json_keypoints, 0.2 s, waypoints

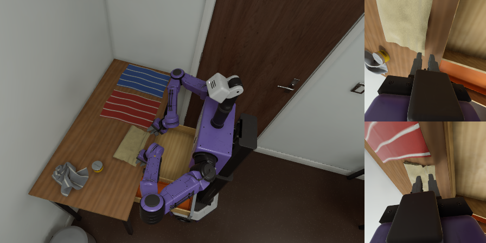R 403 -51 180, 59 0 -81, -80 14 -58, 19. L 404 166 162, 42 0 -91, -90 10 -42, 20. Base. Camera 215 655 1365, 1 -58 -82, -97 -21 14
{"right": {"points": [332.2, -50.4, 276.6, 418.5, -53.3, 191.1, 387.7, -47.8, 168.5]}, "left": {"points": [353.4, 166.4, 270.8, 385.7, 168.5, 153.5, 421.5, 164.4, 170.1]}, "base": [0.0, 0.0, 0.000]}

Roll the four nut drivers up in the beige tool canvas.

{"right": {"points": [347.0, -68.8, 299.6, 427.6, -73.1, 207.0, 382.0, -65.7, 181.9]}, "left": {"points": [378.7, 148.8, 296.0, 386.5, 145.8, 173.2, 438.4, 153.8, 188.4]}, "base": [-0.2, 0.0, 0.001]}
